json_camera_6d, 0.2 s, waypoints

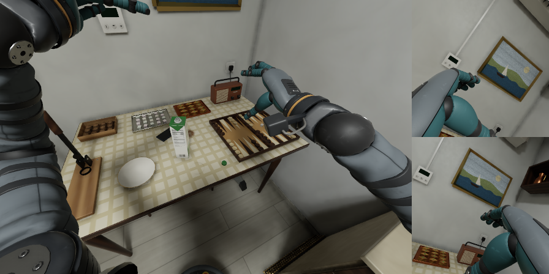R 112 -115 373, -35 -4 93, -5 -100 -6, 96, tips 15 -12 123, 21 106 124, 4 106 125, -13 107 122, -28 104 102. L -154 -268 255, 62 -47 62, 71 67 -20, 96, tips 15 12 123, 21 -106 124, 4 -106 125, -13 -107 122, -28 -104 102. Camera 581, 0 -74 -68
{"right": {"position": [0.112, -0.115, 0.373], "rotation": [-0.934, 0.070, -0.352, -0.051, -0.997, -0.063], "gripper": 0.096, "thumb": [0.015, -0.012, 0.123], "index": [0.021, 0.106, 0.124], "middle": [0.004, 0.106, 0.125], "ring": [-0.013, 0.107, 0.122], "little": [-0.028, 0.104, 0.102]}, "left": {"position": [-0.154, -0.268, 0.255], "rotation": [0.326, -0.570, -0.755, 0.709, 0.675, -0.203], "gripper": 0.096, "thumb": [0.015, 0.012, 0.123], "index": [0.021, -0.106, 0.124], "middle": [0.004, -0.106, 0.125], "ring": [-0.013, -0.107, 0.122], "little": [-0.028, -0.104, 0.102]}}

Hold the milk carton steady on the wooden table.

{"right": {"position": [0.104, -0.089, 0.391], "rotation": [-0.893, -0.187, -0.409, 0.119, -0.976, 0.184], "gripper": 0.096, "thumb": [0.015, -0.012, 0.123], "index": [0.021, 0.106, 0.124], "middle": [0.004, 0.106, 0.125], "ring": [-0.013, 0.107, 0.122], "little": [-0.028, 0.104, 0.102]}, "left": {"position": [-0.154, -0.268, 0.255], "rotation": [0.326, -0.569, -0.755, 0.709, 0.676, -0.203], "gripper": 0.096, "thumb": [0.015, 0.012, 0.123], "index": [0.021, -0.106, 0.124], "middle": [0.004, -0.106, 0.125], "ring": [-0.013, -0.107, 0.122], "little": [-0.028, -0.104, 0.102]}}
